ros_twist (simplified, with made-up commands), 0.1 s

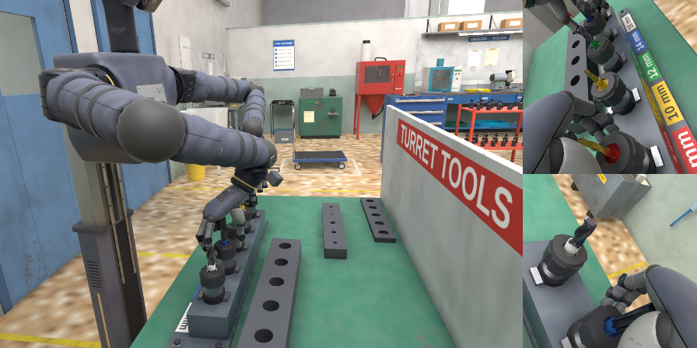R 370 -181 121, 0 0 -100, -75 -66 0, 44, tips 15 17 125, 24 75 125, 6 76 125, -10 40 65, -21 39 59. L 336 117 122, 0 -1 -100, -30 95 -1, 47, tips 15 -12 125, 24 -75 126, 6 -72 126, -10 -40 66, -22 -39 59. Base. Camera 646 -811 494, -27 92 -29, 96 27 -4

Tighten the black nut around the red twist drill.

right_twist: {linear: {x: -0.002, y: 0.000, z: -0.003}, angular: {x: -0.01, y: 0.02, z: -1.16}}
right_gripper: {position: 0.028}
right_thumb: {thumb_x: 0.000, thumb_y: 0.000, thumb_z: 0.000}
right_index: {index_x: 0.000, index_y: 0.000, index_z: 0.000}
right_middle: {middle_x: 0.000, middle_y: 0.000, middle_z: 0.000}
right_ring: {ring_x: 0.000, ring_y: 0.000, ring_z: 0.000}
right_little: {little_x: 0.000, little_y: 0.000, little_z: 0.000}
left_twist: {linear: {x: 0.002, y: 0.004, z: 0.000}, angular: {x: 0.00, y: -0.01, z: -1.07}}
left_gripper: {position: 0.028}
left_thumb: {thumb_x: 0.010, thumb_y: -0.081, thumb_z: -0.010}
left_index: {index_x: -0.006, index_y: 0.039, index_z: -0.010}
left_middle: {middle_x: -0.001, middle_y: 0.041, middle_z: -0.008}
left_ring: {ring_x: 0.001, ring_y: 0.003, ring_z: -0.025}
left_little: {little_x: 0.002, little_y: -0.003, little_z: -0.021}
cmd_vel: {linear: {x: 0.000, y: 0.000}, angular: {z: 0.00}}
